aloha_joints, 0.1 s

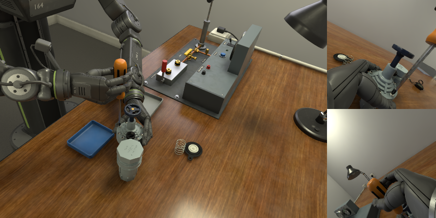R joints 72 73 -87 106 42 12 122, 566 -207 247, 19 98 -10, 98 -19 5, 23, tips 13 22 104, 20 57 105, 5 57 105, -8 34 55, -18 33 50. L joints 50 -3 -70 58 -1 -12 126, 601 -223 70, 8 -95 -31, -100 -8 0, 72, tips 12 2 104, 18 -88 105, 3 -78 106, -10 -77 103, -23 -77 90. Torso joints 638. Camera 840 -581 566, -29 69 -67, 87 49 12
[0.871, -0.052, -1.228, 1.007, -0.012, -0.211, 2.206, 0.90, 0.012, 0.002, 0.104, 0.018, -0.088, 0.105, 0.003, -0.078, 0.106, -0.010, -0.077, 0.103, -0.023, -0.077, 0.090, 1.249, 1.266, -1.517, 1.843, 0.731, 0.218, 2.130, 0.29, 0.013, 0.022, 0.104, 0.020, 0.057, 0.105, 0.005, 0.057, 0.105, -0.008, 0.034, 0.055, -0.018, 0.033, 0.050, 0.638]

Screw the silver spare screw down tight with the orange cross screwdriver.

[0.872, -0.051, -1.231, 1.005, -0.009, -0.211, 2.207, 0.71, 0.011, -0.018, 0.105, 0.016, -0.078, 0.107, 0.003, -0.065, 0.105, -0.009, -0.076, 0.103, -0.023, -0.077, 0.090, 1.508, 1.218, -1.817, 1.710, 0.459, 0.449, 2.437, 0.28, 0.013, 0.022, 0.104, 0.020, 0.057, 0.105, 0.005, 0.056, 0.105, -0.008, 0.034, 0.054, -0.018, 0.033, 0.050, 0.638]
